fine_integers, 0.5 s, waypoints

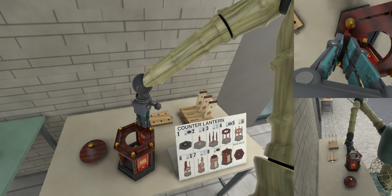R 580 -122 254, 0 1 -100, -70 71 1, 11. Base. Head -15 37. Camera 134 -23 764, 77 -21 -61, -26 -97 0
58041,-12194,25375,-11951,29047,146,1144,0,0,0,-2617,6541

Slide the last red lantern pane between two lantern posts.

58107,-12290,24498,-11950,29052,147,0,-6,0,-4,-2615,6542
